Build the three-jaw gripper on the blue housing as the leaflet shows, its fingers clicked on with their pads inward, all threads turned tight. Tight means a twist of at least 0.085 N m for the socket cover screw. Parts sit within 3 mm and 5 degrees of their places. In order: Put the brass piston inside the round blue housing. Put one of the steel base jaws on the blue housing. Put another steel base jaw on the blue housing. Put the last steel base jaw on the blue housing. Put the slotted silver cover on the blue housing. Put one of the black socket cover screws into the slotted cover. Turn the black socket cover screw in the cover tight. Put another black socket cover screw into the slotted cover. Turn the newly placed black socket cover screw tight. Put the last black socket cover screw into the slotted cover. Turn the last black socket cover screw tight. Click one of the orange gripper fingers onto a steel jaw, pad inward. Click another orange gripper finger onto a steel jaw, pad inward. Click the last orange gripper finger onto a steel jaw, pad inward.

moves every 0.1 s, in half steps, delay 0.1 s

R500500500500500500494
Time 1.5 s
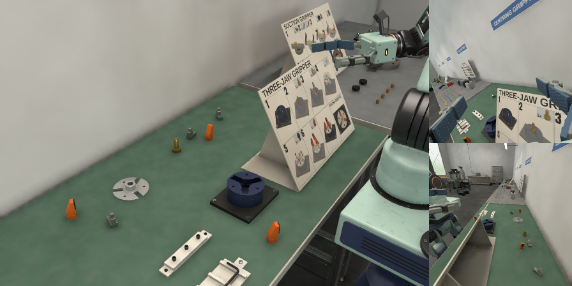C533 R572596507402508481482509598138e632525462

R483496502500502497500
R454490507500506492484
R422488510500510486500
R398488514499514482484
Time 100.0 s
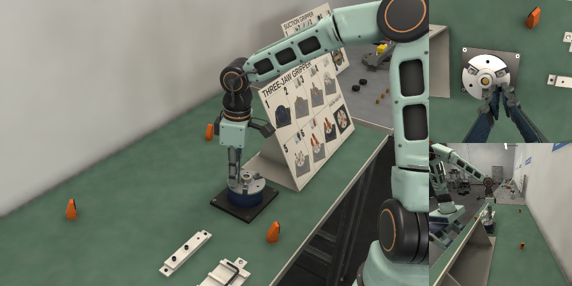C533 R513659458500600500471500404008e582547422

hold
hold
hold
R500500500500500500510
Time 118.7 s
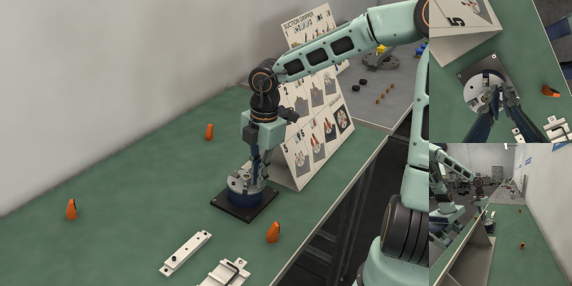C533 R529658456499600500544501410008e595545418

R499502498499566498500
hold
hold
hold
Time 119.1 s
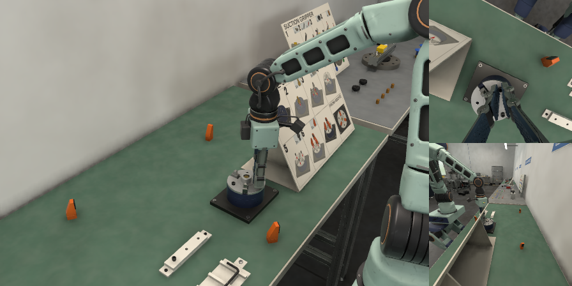C533 R529658456500600500505500400008e592544416

R500502500498498501510
R500502500498498501505
hold
hold
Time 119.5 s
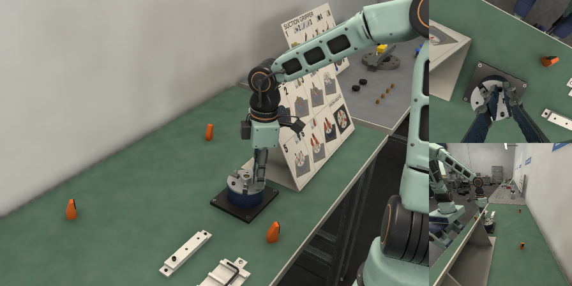C533 R529658456500600500505500400017e593544416

hold
hold
R500496500
R500482500
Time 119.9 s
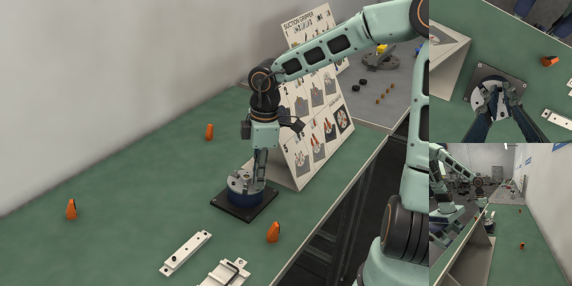C533 R529658456500600500505500400013e593544416

R500478500502474499503
R500486500500428500500e539522533
R498496501500396500500e558538558
R501498504501386502500
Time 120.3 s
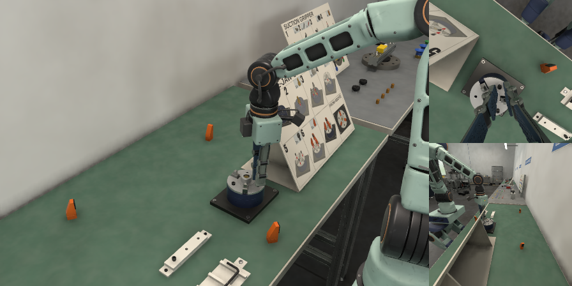C533 R528655455500600500530500405016e596545417

R499500498500386500500
R499500498500386500500e537546552
R498500501500386500500
R500500500500388500500
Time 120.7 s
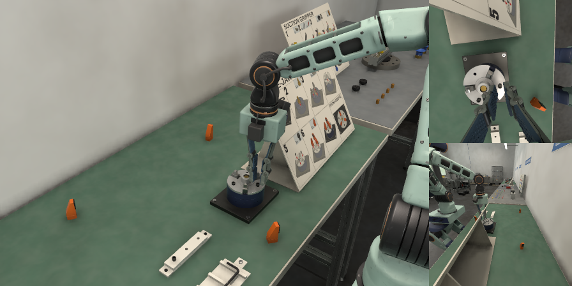C533 R528655456500600500596500473016e608557432

R499502498500386500500e529554549
R500502500501386502500e522548541
R500502500500386500500
R500500497500386500500
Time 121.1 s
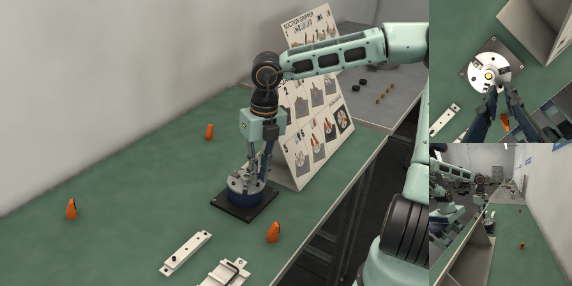C533 R528655456499600500588500547016e612565439

R499500498500388500500
R502500499500386500500
R500500500500386500500
R500502500501386502500e506556532
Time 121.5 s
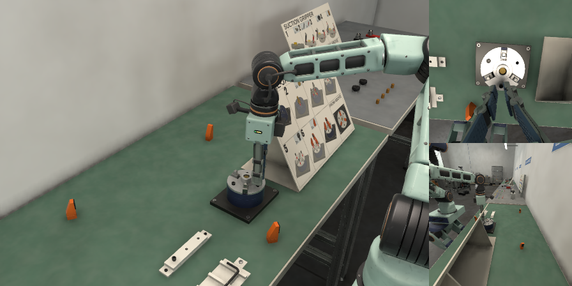C533 R528655456500600500511500599016e616578448

R500502500501386502500
R500500500502388499500e501552528
R500500500502386499500
R500502500500386500500
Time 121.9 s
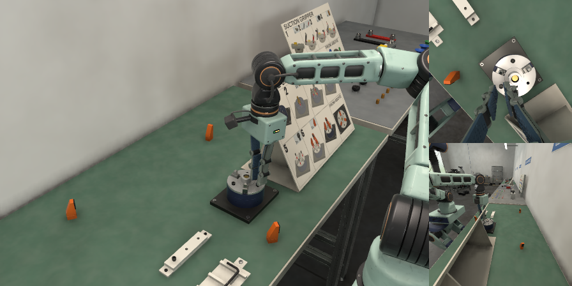C533 R528655456500600500431500572016e616590454

R502500499500386500500e494548521
R500500500500388500500
R500500500500384500500
R500500500502384499500e497504503
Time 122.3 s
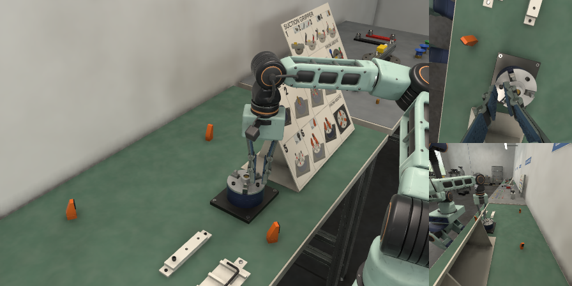C533 R528655456500600500400500505016e616598458

R500508500502412499500e502486496
R500522500500458500500e503496497
R500524500e504510502
R500512500
